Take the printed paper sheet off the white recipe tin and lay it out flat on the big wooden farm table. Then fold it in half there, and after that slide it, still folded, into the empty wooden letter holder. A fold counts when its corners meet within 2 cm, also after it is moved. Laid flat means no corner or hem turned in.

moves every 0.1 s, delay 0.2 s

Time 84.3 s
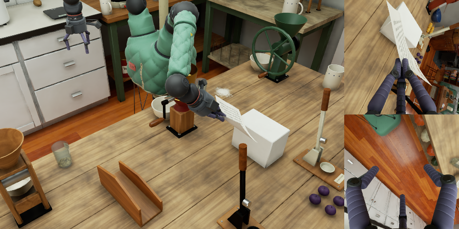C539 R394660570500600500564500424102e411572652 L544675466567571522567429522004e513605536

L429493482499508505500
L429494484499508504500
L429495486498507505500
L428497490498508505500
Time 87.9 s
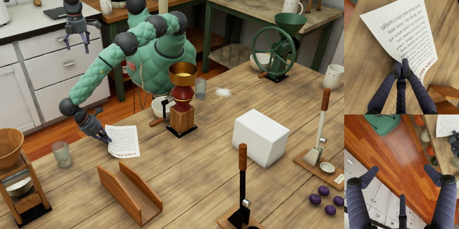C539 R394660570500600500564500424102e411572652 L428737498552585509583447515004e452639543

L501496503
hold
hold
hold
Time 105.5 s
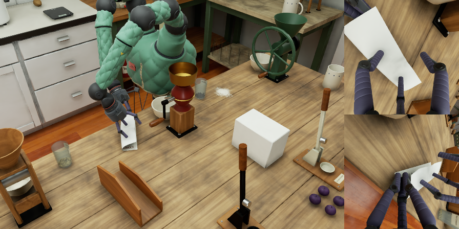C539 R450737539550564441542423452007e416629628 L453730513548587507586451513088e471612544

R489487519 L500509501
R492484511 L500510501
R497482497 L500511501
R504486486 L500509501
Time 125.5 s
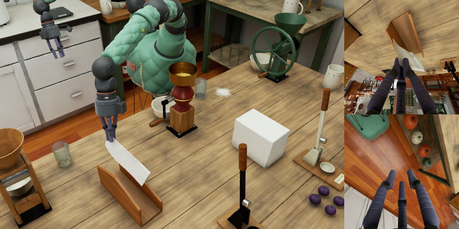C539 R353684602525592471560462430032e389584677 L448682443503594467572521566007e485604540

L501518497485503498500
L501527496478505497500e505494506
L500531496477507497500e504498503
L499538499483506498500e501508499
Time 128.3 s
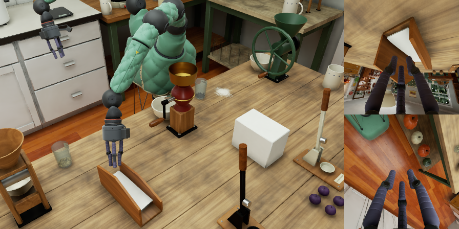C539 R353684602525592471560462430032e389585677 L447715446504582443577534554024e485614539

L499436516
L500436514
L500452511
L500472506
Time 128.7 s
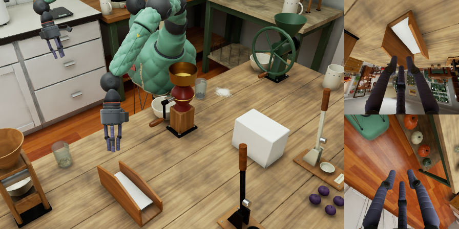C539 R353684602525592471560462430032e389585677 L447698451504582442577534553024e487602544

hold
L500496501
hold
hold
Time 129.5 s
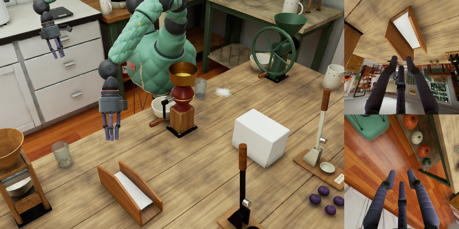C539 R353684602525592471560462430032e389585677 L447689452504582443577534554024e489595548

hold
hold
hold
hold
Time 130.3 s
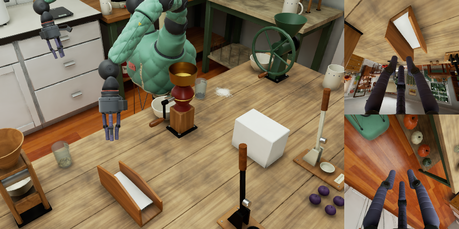C539 R353684602525592471560462430032e389585677 L447689452504582443577534554024e489595548

hold
hold
hold
hold
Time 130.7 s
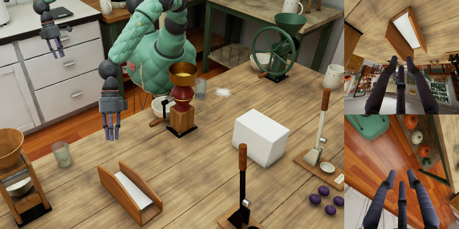C539 R353684602525592471560462430032e389585677 L447689452504582443577534554024e489595548

done
